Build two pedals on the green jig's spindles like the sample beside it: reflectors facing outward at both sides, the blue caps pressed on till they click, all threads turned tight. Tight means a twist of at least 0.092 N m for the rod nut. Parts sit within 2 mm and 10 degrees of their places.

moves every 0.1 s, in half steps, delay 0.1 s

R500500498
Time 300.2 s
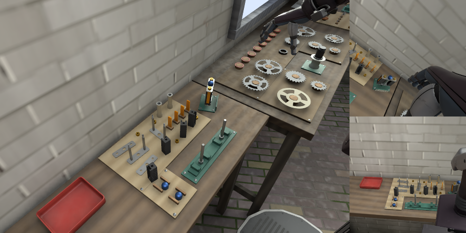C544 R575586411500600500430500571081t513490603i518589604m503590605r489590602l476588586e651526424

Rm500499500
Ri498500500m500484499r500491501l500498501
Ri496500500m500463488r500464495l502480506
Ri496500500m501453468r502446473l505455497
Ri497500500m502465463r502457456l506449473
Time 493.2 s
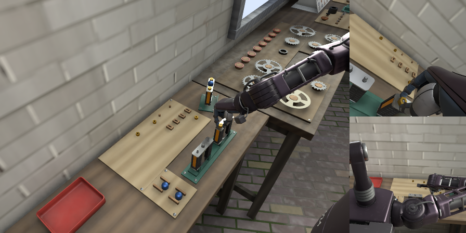C544 R538641386500600500432500574001t509530605i517549606m505538559r492535552l482534547e617577387

hold
Rt503499500i498500500
Rt502496500i498503500
Rt502496500i499504500
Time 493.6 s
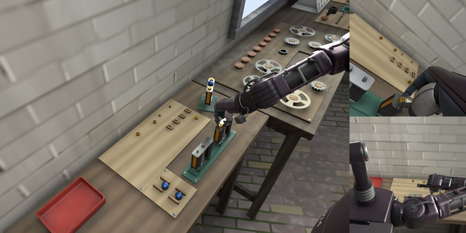C544 R539641386500600500432500574003t514529605i514550607m505538559r492535552l482534547e617577387

Rt498497499i502503499
Rt493499500i507501500
Rt488503500i510498500
Rt489505500i510495500
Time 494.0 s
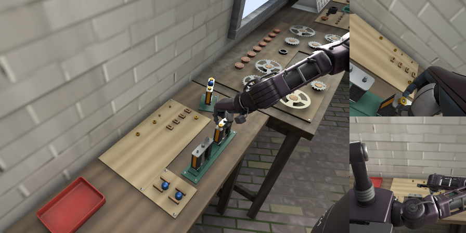C544 R539641386500600500433500574008t513525604i515554606m505538559r492535552l482534547e617577387

Rt495507499i505494499
Rt503509499i499492498
Rt508510499i495489498
Rt510507499i495492498
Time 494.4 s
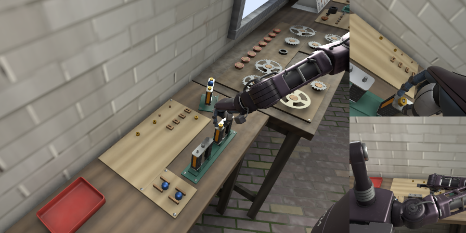C544 R538641386500600500433500574000t504532604i524547606m505538559r492535552l482534547e617577387

hold
Ri496493497
Rt508507498i496493497
Rt509507498i496493497
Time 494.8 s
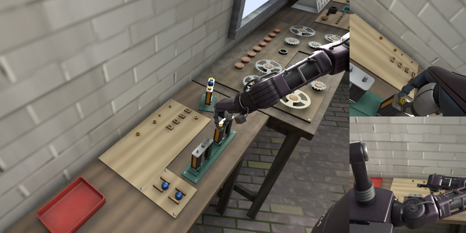C544 R539641386500600500432500574000t507532605i521546606m505538559r492535552l482534547e617577387

Rt509508497i496492497
Rt509509497i496491497
hold
Rt507511496
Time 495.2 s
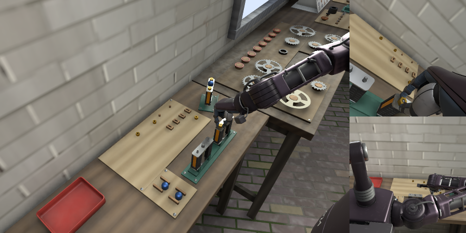C544 R538641386500600500432500574001t510529605i517549607m505538559r492535552l482534547e617577387

Rt504500500i498500500
Rt503498500i498502500
Rt503496500i498504500
Rt500497499i500503499
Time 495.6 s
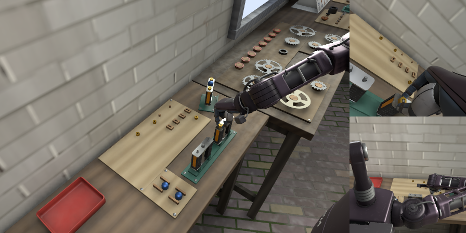C544 R539641386500600500433500574005t515527605i513552607m505538559r492535552l482534547e617577387

Rt495498499i505502499
Rt490501500i510499500
Rt488504500i511496500
Rt493506500i507495500
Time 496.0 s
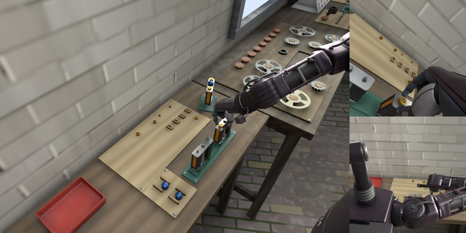C544 R539641386500600500433500574008t510525604i518553606m505538559r492535552l482534547e617577387

Rt499508499i500493499
Rt506510499i495490498
Rt508510498i494489497
Rt509506499i496493498
